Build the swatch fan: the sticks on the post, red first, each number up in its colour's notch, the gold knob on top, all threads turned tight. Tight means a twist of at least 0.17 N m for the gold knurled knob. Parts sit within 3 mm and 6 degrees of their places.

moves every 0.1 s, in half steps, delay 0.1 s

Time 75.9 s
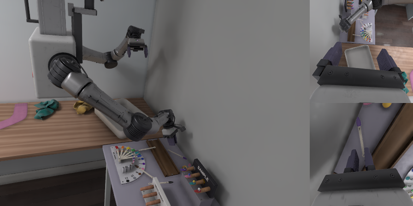C526 R558687500538589476449499414018e502625442 L488577563526560424405504470094e433610631

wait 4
R501510496
R503522494
R507538493502500498500
R511548494
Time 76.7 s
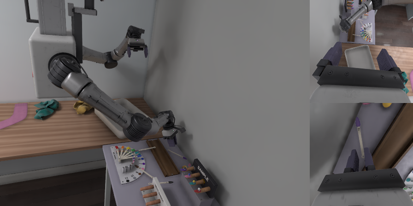C526 R558689499538589476449499414018e501626442 L489577563526560424405504470094e433610631

R509544493
R507534497
R507520497
R502510498
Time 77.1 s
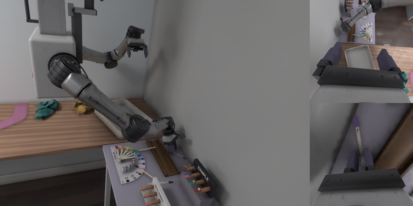C526 R560698498539589477449500414018e499629445 L488577563526560424405504470094e433610631

hold
R500502500500500500482
hold
hold
hold
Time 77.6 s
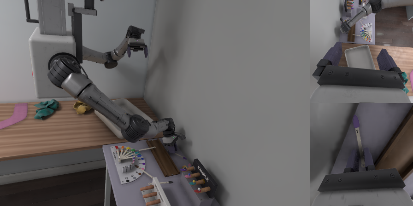C526 R561699497539589477449500414018e499630445 L488577563526560424405504470094e433610631

hold
hold
hold
hold
R500490500
